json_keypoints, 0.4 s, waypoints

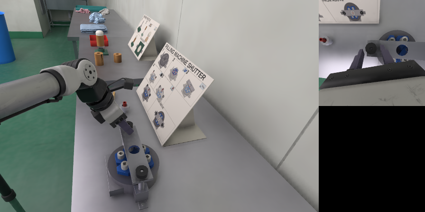R 699 227 122, 36 35 -87, 70 -71 0, 48. Base. Camera 858 -194 503, -11 82 -56, 98 19 8
{"arm": {"points": [656.1, 185.5, 225.9, 675.3, 251.2, 121.7, 722.6, 202.9, 121.9]}, "base": [0.0, 0.0, 0.000]}

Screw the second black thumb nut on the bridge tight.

{"arm": {"points": [701.1, 231.4, 242.6, 680.2, 257.3, 122.4, 727.8, 209.2, 122.9]}}
